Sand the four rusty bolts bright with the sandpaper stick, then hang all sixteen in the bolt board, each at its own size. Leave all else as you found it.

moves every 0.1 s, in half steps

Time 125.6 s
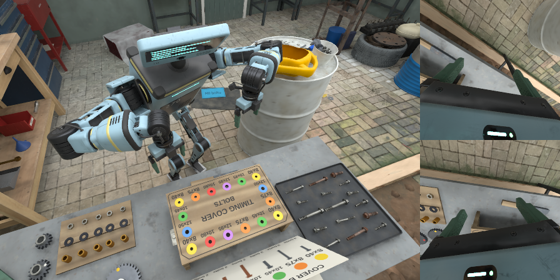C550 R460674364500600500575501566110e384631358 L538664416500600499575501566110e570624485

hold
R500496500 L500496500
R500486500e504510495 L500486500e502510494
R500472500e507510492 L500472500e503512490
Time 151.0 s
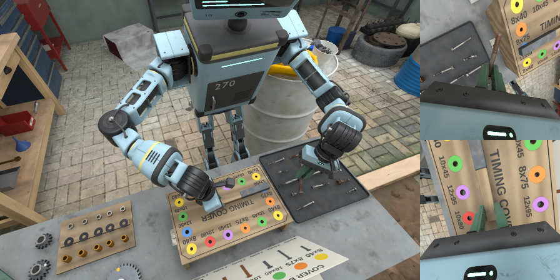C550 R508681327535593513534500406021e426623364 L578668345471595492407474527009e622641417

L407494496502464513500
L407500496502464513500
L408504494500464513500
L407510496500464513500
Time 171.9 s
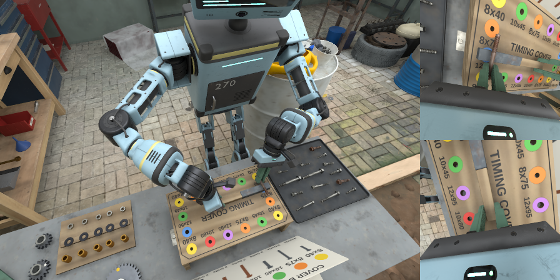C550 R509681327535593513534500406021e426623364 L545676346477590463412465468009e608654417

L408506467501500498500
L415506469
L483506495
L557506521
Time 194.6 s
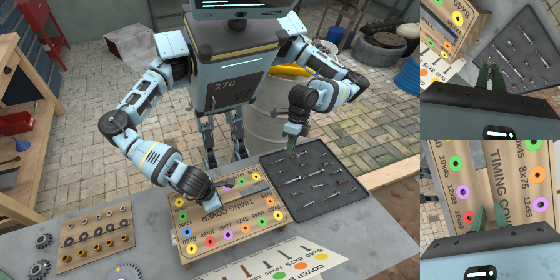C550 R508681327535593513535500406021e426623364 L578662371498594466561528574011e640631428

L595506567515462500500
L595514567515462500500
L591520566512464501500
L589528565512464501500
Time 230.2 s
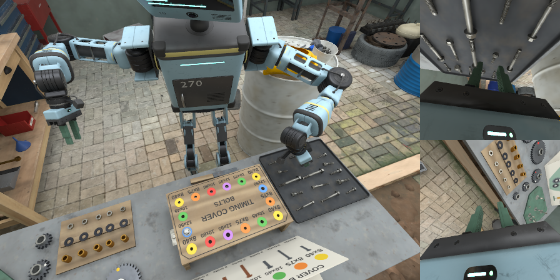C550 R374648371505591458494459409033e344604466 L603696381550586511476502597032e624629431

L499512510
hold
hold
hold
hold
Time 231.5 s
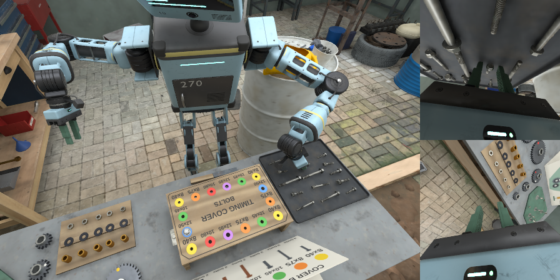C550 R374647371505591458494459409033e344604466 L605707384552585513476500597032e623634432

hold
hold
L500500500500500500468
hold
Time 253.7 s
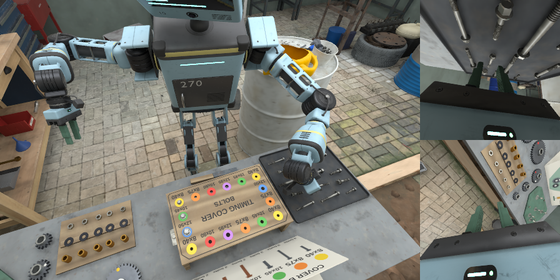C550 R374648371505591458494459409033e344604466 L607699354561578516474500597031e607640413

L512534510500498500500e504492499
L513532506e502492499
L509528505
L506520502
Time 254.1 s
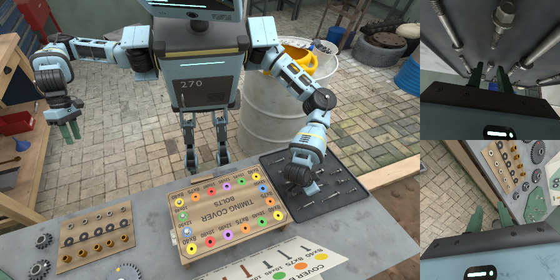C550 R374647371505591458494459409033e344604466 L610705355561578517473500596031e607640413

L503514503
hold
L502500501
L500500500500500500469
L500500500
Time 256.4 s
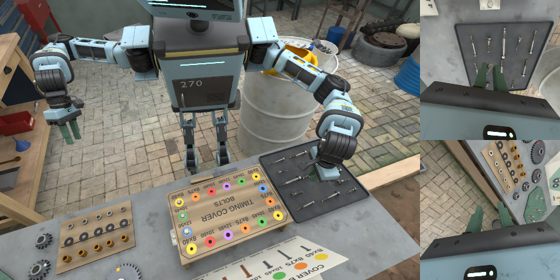C550 R374648371505591458494459409033e344604466 L591670347500600509492491599015e615626415

L441458473498508537500
L440460470498508537500
L438464470498508537500
L436468469498508537500
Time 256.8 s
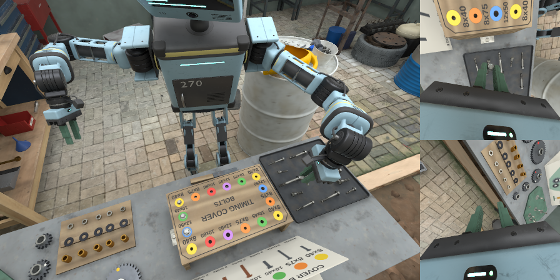C550 R374648371505591458494459409033e344604466 L580662341476597508500492600015e610625410

L434472468500508537500
L435476466500508537500
L433484466498508537500
L432492468498508537500
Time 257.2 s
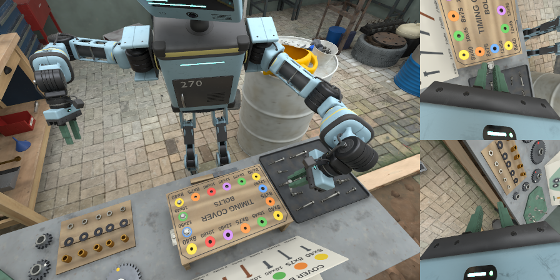C550 R374648371505591458494459409033e344604466 L566656334451587509508494599015e602627403

L441506473498508535500
L452514478497508532500
L470516487499506525500
L487514494499502516500
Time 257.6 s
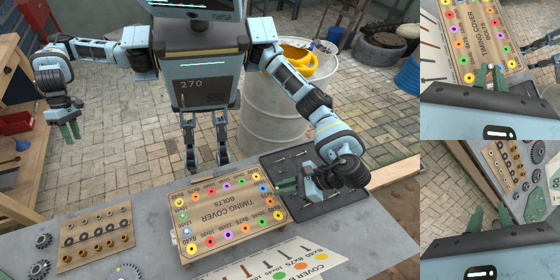C550 R374648370505591458494459409033e344604466 L554658328430571512516499599015e594630398

hold
L500502500499500502500
hold
hold
hold
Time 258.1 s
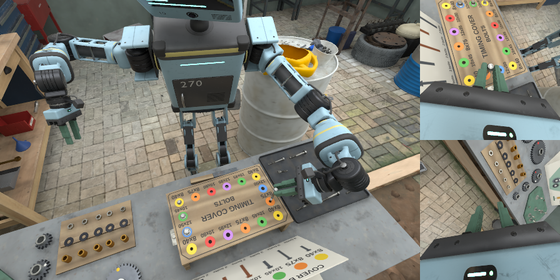C550 R374648371505591458494459409033e344604466 L553659328428568512516500599015e594631398

L500508500
L500514500499500502500
L500518500
L500520500
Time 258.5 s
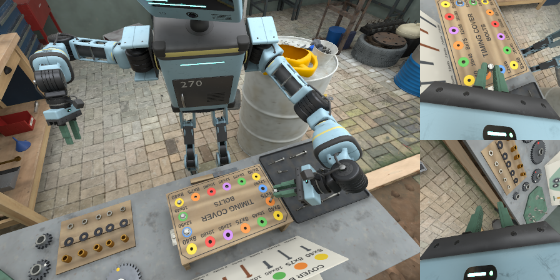C550 R374648371505591458494459409033e344604466 L553661328427568512516501599015e593632399

L500532500
L500546500
L500556500
L500558500
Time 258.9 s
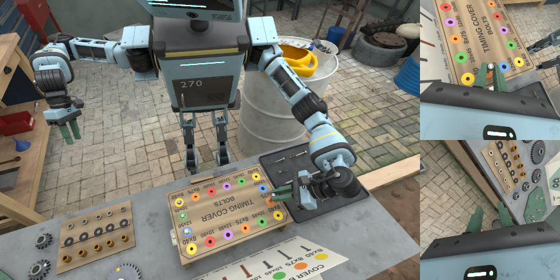C550 R374648371505591458494459409033e344604466 L553671328427568512516500599015e592636399

L500546500
L500528500
L500512500
hold
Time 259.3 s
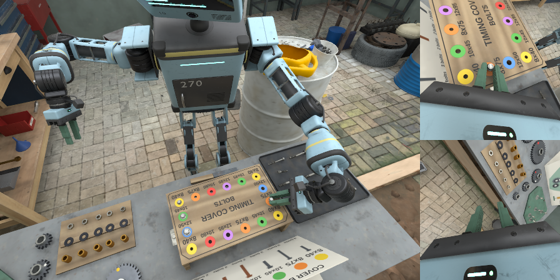C550 R374648371505591458494459409033e344604466 L553678328427568512516500599015e590638399

hold
L500500500500500500512
hold
hold
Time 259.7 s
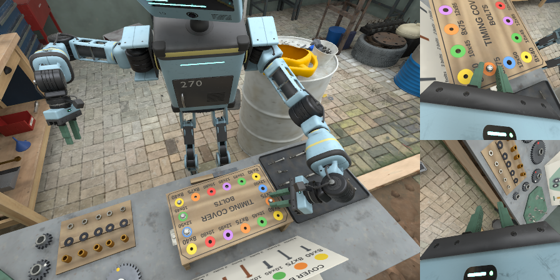C550 R374648371505591458494459409033e344604466 L553678328427568512516501599027e590638399

hold
L500498500
L502488501
L508474502501500498500
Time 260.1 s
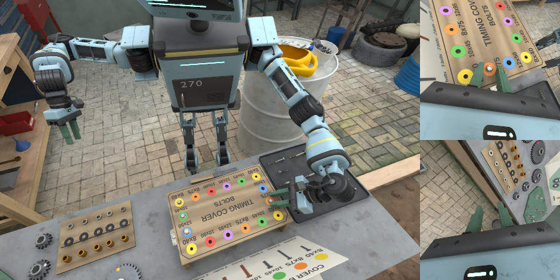C550 R374648370505591458494459409033e344604466 L553677328427568512516501599027e590638399

L523458507502500494500
L542448512501498490500
L559448519500494479500
L569458526502492471513
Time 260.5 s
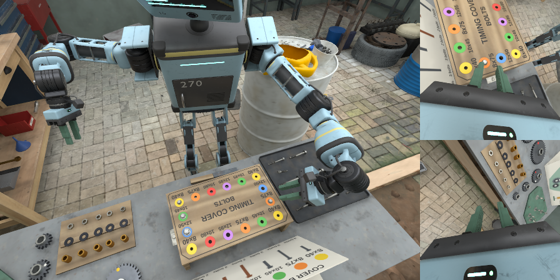C550 R374648370505591458494459409033e344604466 L562667331434574510514499599027e598633402

L577468531501492467500
L582476532502492465500
L584486533502492465500
L586490533502492465500
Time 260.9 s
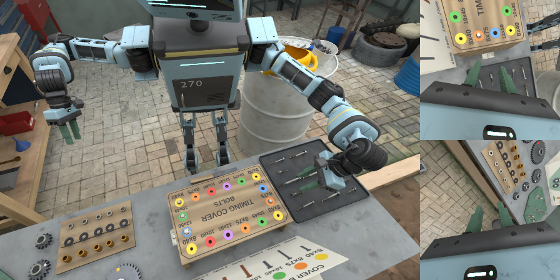C550 R374648371505591458494459409033e344604466 L577662337451587508508495600040e609627409

L587498536502492465500
L586504535502492465500
L586512535502492465500
L586518535502492465500
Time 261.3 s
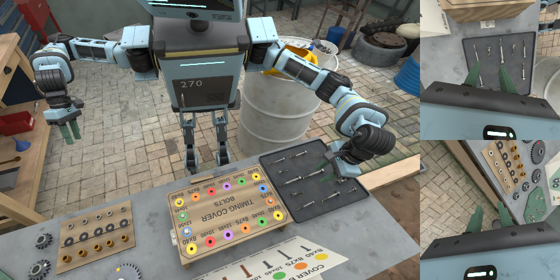C550 R374648371505591458494459409033e344604466 L595662344475597507499493600040e617624417

L583526537502490465500
L580532534502490465500
L576540532502492465500
L573548529502492465500
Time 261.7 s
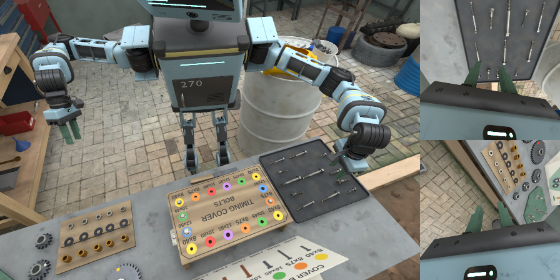C550 R374648371505591458494459409033e344604466 L616669353504600507489493599040e622624425

L567556528502492465500
L560562524502492465500
L550568521502492465500
L543570517502492465500
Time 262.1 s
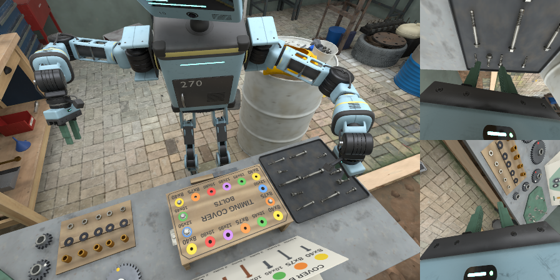C550 R374647371505591458494459409033e344604466 L629683358529595510481496598040e624627429

L533568514501492467500
L524560509501492469500
L513542504501494475500
L506526502501496484500
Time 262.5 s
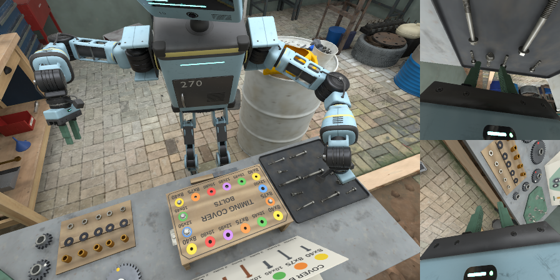C550 R374647371505591458494459409033e344604466 L634695360547587513475499597040e621632427

hold
L502504501
hold
L500500500
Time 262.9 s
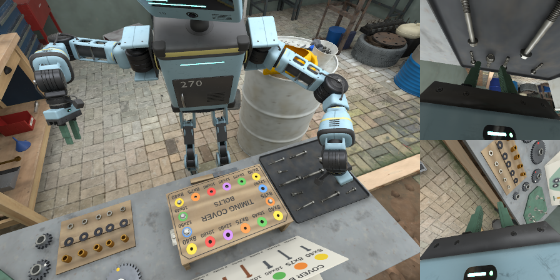C550 R374648371505591458494459409033e344604466 L635697360551585514474500597040e621633427

hold
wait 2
Le497516503
Le494530507
Le491532508
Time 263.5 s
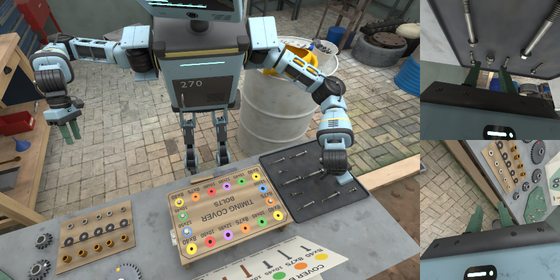C550 R374648371505591458494459409033e344604466 L635697360551585514474500597040e620636428

Le490530505
Le490532505
Le488532505
Le486532504
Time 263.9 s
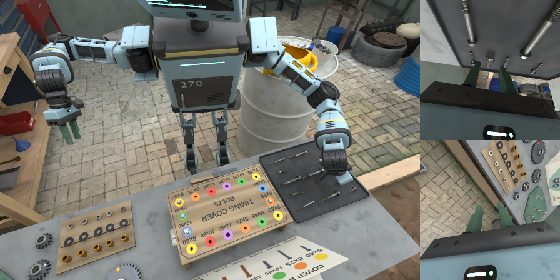C550 R374648371505591458494459409033e344604466 L635697361551585514474500597040e618643429

Le484530504
Le484532504
hold
hold
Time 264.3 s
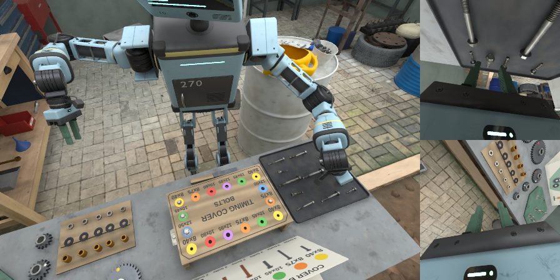C550 R374648371505591458494459409033e344604466 L635697361551585514474500597040e615649430

hold
hold
L504514499500498500500
L510530501500496500500e499496496
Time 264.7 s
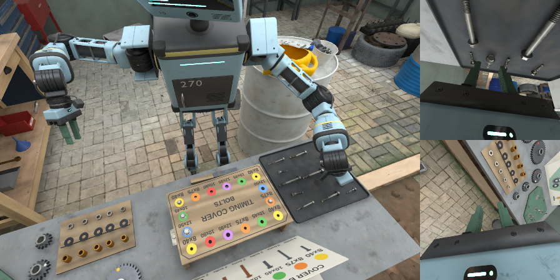C550 R374648371505591458494459409033e344604466 L635699360551585514473500596040e615649430

L512538503500496500500e504492495
L514534502500496500500e504492495
L510530503e501496496
L506520502e501494498
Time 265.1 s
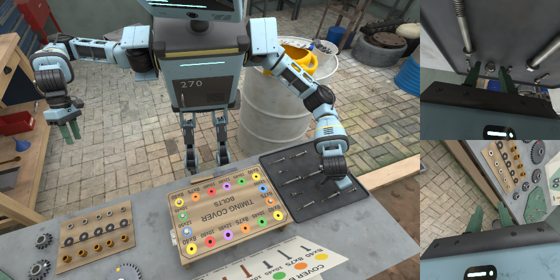C550 R374647370505591458494458409033e344604466 L638706361551585516471500596040e615648429

L504512501e502494499
Le502494499
L500502500
hold
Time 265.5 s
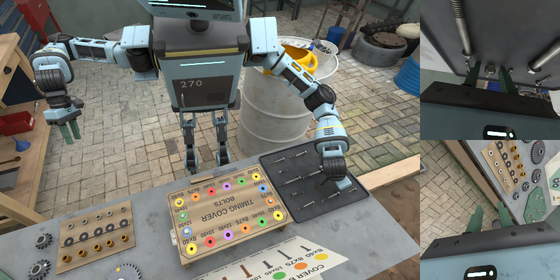C550 R374647371505591458494459409033e344604466 L638707361551585516471500596040e616646428

hold
L500500500500500500460
hold
hold
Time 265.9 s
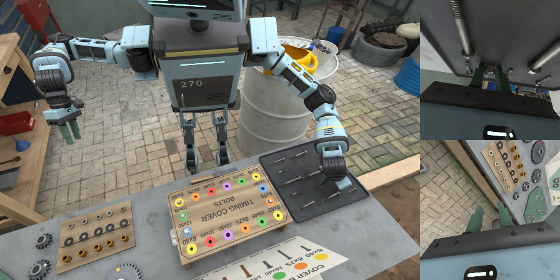C550 R374648371505591458494459409033e344604466 L638707361551585516471500596025e616647428

hold
hold
hold
L502488492
L503474482
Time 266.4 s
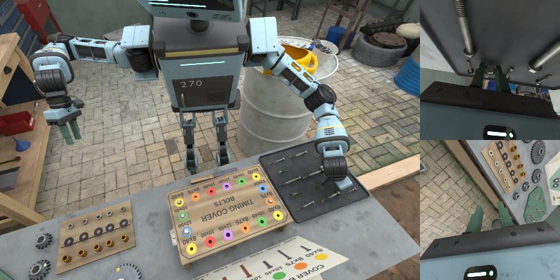C550 R374648371505591458494459409033e344604466 L639705360551585516471500596023e616646428

L499452468498498508500
L489434459494498515500
L472424454491500524500
L455426456489500532500
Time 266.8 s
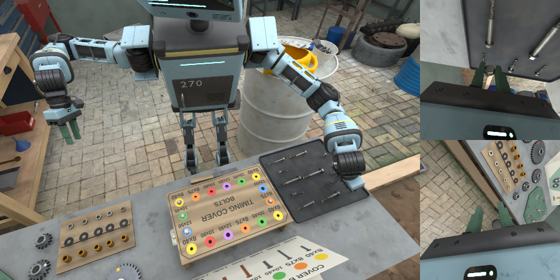C550 R374647371505591458494459409033e344604466 L634691351538592511470501596023e615641423

L438430461489498536500
L426436468489498536500
L417444472487498536500
L411448476487498538500
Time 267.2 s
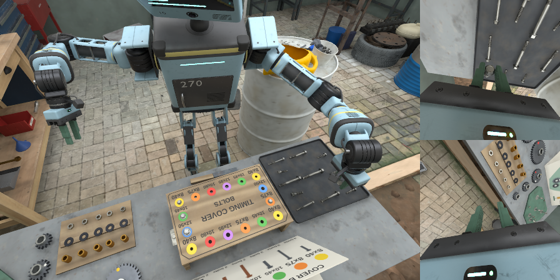C550 R374648371505591458494459409033e344604466 L618678344511599502469501595023e614637419

L407454481489498538500e499494496
L403458484489498536500e499496498
L400464487487498536500
L396466491487498538500
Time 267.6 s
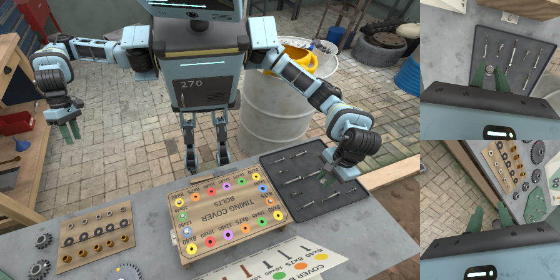C550 R374647370505591458494459409033e344604466 L596668341484598493468501595023e613637418

L396472493489498536500
L393472494487500536500
L395476497487500538500
L394480498489498538500
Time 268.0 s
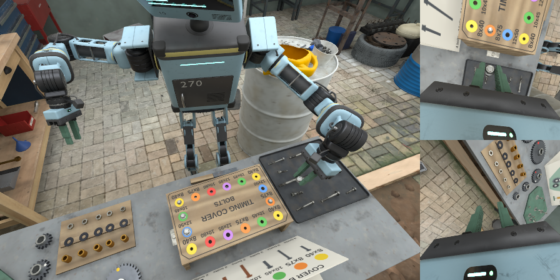C550 R374648371505591458494459409033e344604466 L573663340458589484467501594023e611643419

L394486498489498536500
L396490499487498536500e474550509
L406500502487498536500
L422508502488498534500
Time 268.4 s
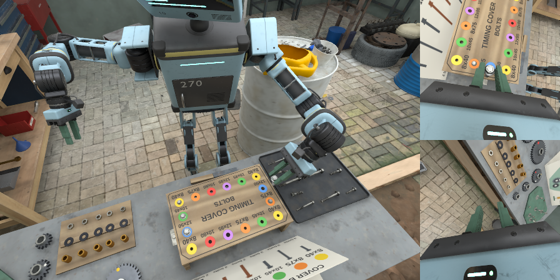C550 R374648370505591458494459409033e344604466 L552662340436573476465500594023e606653421

L449512502491500524500
L475516501496500515500
L492510500498500508500
hold
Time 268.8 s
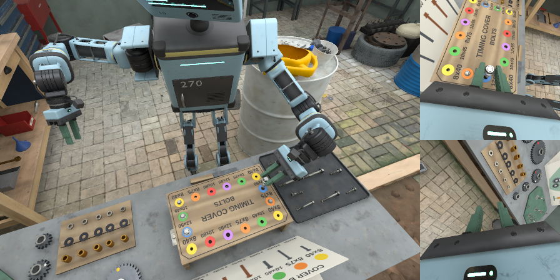C550 R374648370505591458494459409033e344604466 L547664340429565474465500594023e604658424

hold
L500500500500500500500
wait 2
L502508501498500499500
L504516501494500500500
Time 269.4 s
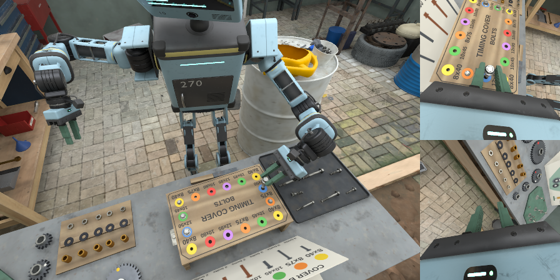C550 R374648370505591458494459409033e344604466 L547665340429565473465501594023e604659424

L502520501
L500522500
L500536500
L500548500
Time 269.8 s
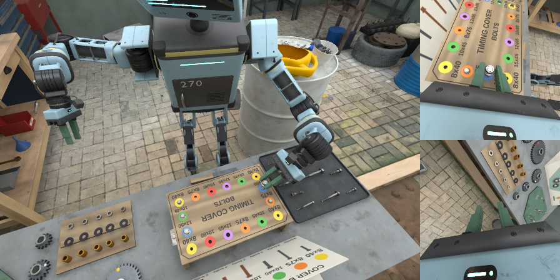C550 R374648371505591458494459409033e344604466 L547672340429565472465503594023e604661427

L499546502
L500532500
L500518500
hold
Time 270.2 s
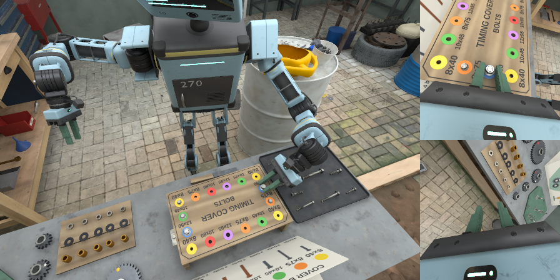C550 R374648371505591458494459409033e344604466 L547678340429565472465502594023e603663428

hold
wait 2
L500500500500500500512
hold
hold
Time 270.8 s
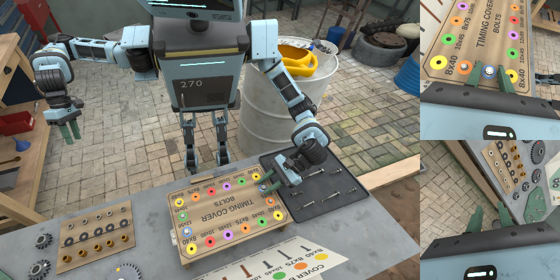C550 R374648371505591458494459409033e344604466 L547678340429565472465503594035e603663428

hold
L500498500
L504486501
L507470504502498501500
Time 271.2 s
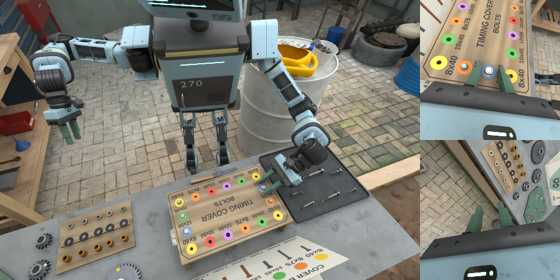C550 R374648371505591458494459409033e344604466 L548677340429565472465503594035e603663428

L516452509508492502500
L523440513515484506500
L533432516521476508500e522480504
L538434519526472510497
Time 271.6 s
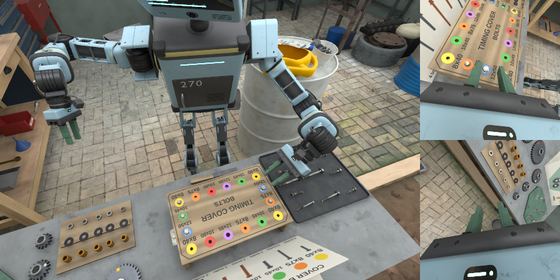C550 R374648371505591458494459409033e344604466 L551666342429565471457494590035e607659429

L543438523528470512500
L547442526528468512500
L550448529530468511500
L554452530530468511500
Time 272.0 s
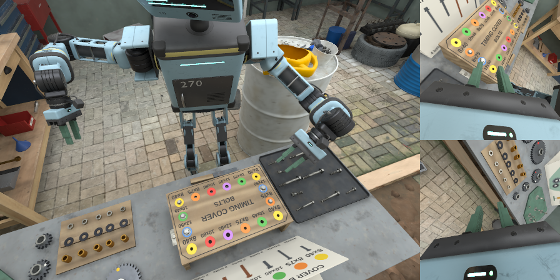C550 R374648371505591458494459409033e344604466 L563652349431565468437470572032e614653433

L557456533530470513500
L558460536528470512500
L560462536528468510500
L560466536530468511500
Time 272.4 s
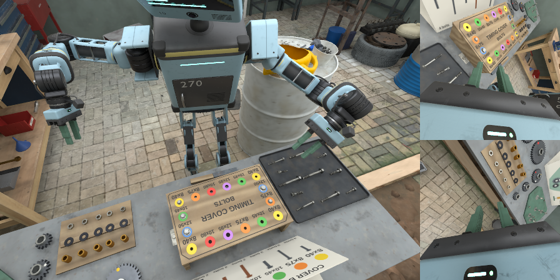C550 R374648371505591458494459409033e344604466 L575643356433566466427451547032e622647441

L562472537530468511500e528472539
L565476540528468510500e525472543
L565480540528470512500
L567482540528470512500
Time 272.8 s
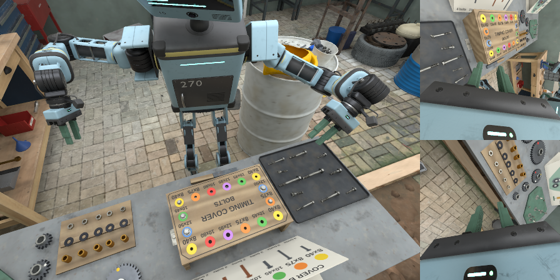C550 R374647371505591458494458409033e344604466 L589637365436568465424437517032e628640450

L567490542530468511500
L567492542530468511500
L567498542530468511500
L569504543528470510500e509484542
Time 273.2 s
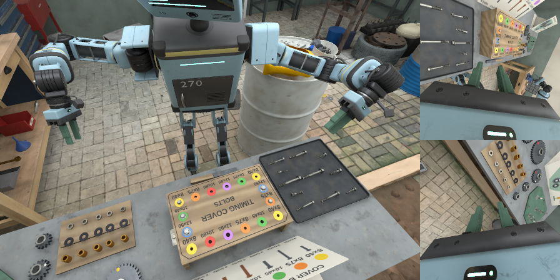C550 R374648371505591458494459409033e344604466 L602635373438570465429430488032e632633462

L566510544528470510500e502500536
L564518544530468511500e499508531
L563524541530468511500
L561532541528468510500
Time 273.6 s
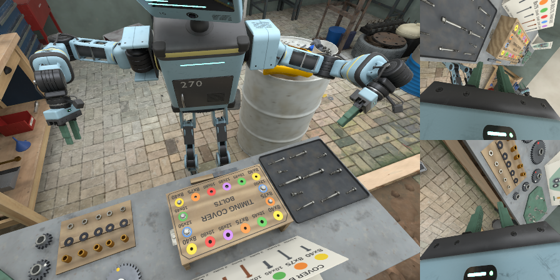C550 R374648371505591458494459409033e344605466 L618639384440572466444431453032e632634469

L557540540528468510500
L553550538530470511500e497502530
L549554533530470511500e498496529
L544558529528468510500
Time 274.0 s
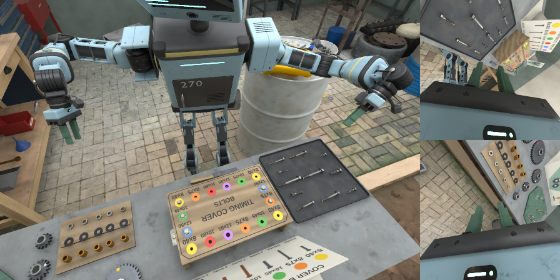C550 R374647371505591458494458409033e344604466 L630649392441574468464440428032e631636475

L536566527528468510500
L529574523530468511500
L522574519530470511500
L516578515528470510500
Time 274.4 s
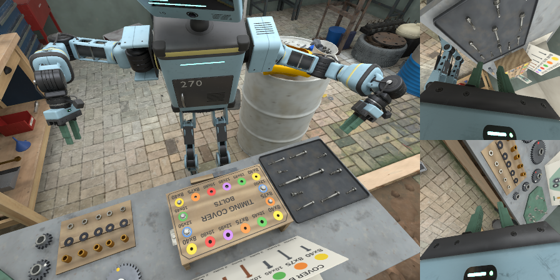C550 R374648371505591458494459409033e344604466 L636664397442576470488456411032e629639478

L511578512528468510500
L508580509530468511500
L504578507528468510500
L499578504528468510500
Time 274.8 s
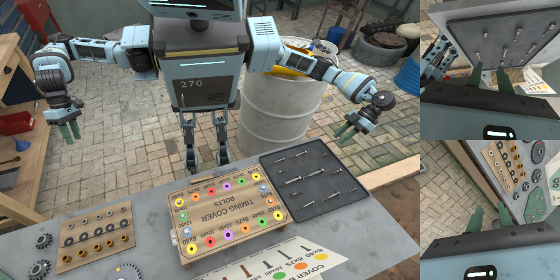C550 R374648371505591458494459409033e344604466 L638681399442577473514476404032e628642479

L495574503528470510500
L496564501527472508500e493520490
L496550499521476506500
L496532499513484504500
